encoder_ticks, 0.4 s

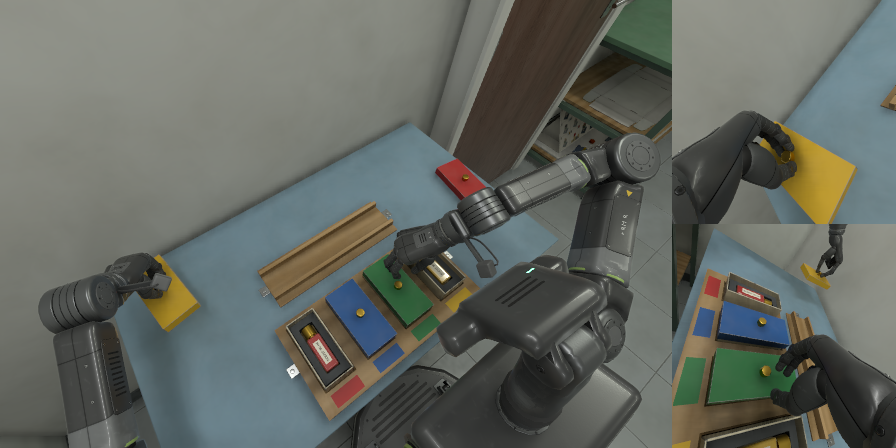R joints 142 55 -104 137 101 -49 24, 373 -79 904, 2 4 -100, 49 87 4, 25, tips 15 27 125, 24 67 125, 7 67 126, -10 41 62, -22 41 56. L joints 119 58 -84 72 95 -72 -6, 646 386 935, 0 0 -100, -94 35 0, 12, tips 16 -32 124, 24 -59 126, 6 -59 125, -10 -41 61, -21 -40 55. Torso joints 124. Base. Camera 206 227 1586, 45 -31 -84, -58 -81 -1
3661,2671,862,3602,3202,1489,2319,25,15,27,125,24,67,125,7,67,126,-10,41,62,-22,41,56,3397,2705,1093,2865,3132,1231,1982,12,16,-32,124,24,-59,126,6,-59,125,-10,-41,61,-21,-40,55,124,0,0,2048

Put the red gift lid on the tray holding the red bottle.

3636,2842,862,3506,3343,1382,1996,28,15,25,125,23,68,125,7,68,125,-10,41,65,-22,41,58,3406,2731,1089,3104,3090,1242,2194,0,17,-37,123,23,-56,125,6,-58,124,-10,-41,60,-21,-40,55,126,0,0,2048
